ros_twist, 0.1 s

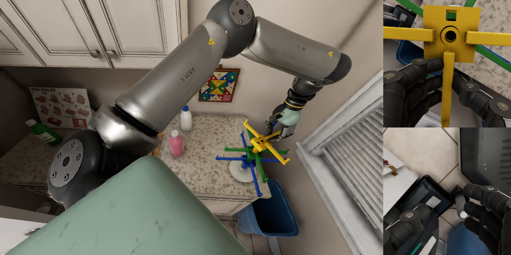R 61 -327 558, -1 0 -100, 0 100 0, 40, tips 0 -30 145, 23 28 146, 0 28 146, -23 28 146. L 605 47 1227, -10 -4 -99, 38 92 -7, 7, tips 0 13 146, 23 -12 146, 0 -11 146, -23 -11 147. Base. Head 45 48. Camera 111 54 1663, 47 47 -74, 70 -71 0

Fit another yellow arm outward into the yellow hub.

right_twist: {linear: {x: 0.000, y: 0.000, z: 0.000}, angular: {x: 0.00, y: 0.00, z: 0.00}}
right_gripper: {position: 0.040}
right_thumb: {thumb_x: 0.000, thumb_y: 0.000, thumb_z: 0.000}
right_index: {index_x: 0.000, index_y: 0.000, index_z: 0.000}
right_middle: {middle_x: 0.000, middle_y: 0.000, middle_z: 0.000}
right_ring: {ring_x: 0.000, ring_y: 0.000, ring_z: 0.000}
left_twist: {linear: {x: -0.023, y: -0.038, z: 0.000}, angular: {x: 0.01, y: 0.01, z: -0.84}}
left_gripper: {position: 0.000}
left_thumb: {thumb_x: 0.000, thumb_y: 0.000, thumb_z: 0.000}
left_index: {index_x: 0.000, index_y: -0.009, index_z: 0.005}
left_middle: {middle_x: 0.000, middle_y: -0.010, middle_z: 0.009}
left_ring: {ring_x: 0.000, ring_y: 0.000, ring_z: 0.000}
cmd_vel: {linear: {x: 0.000, y: 0.000}, angular: {z: 0.00}}
head: {pan: 0.00, tilt: 0.00}
